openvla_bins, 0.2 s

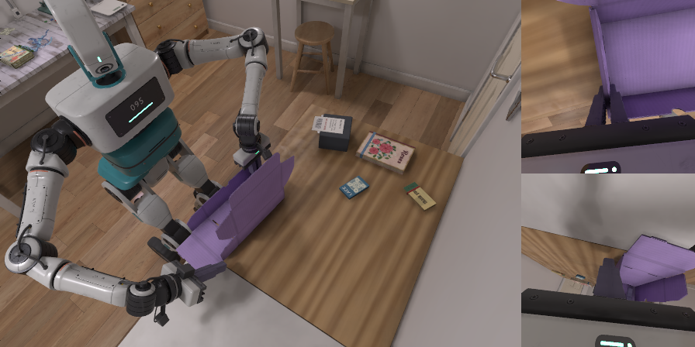R -117 277 924, 61 -5 79, -74 -38 56, 0. L -13 7 1134, 10 58 81, -67 64 -37, 9. Base. Camera 1728, -10 -58 -81

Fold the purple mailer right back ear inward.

137 114 142 114 126 122 0 128 128 128 128 128 128 12 128 128 128
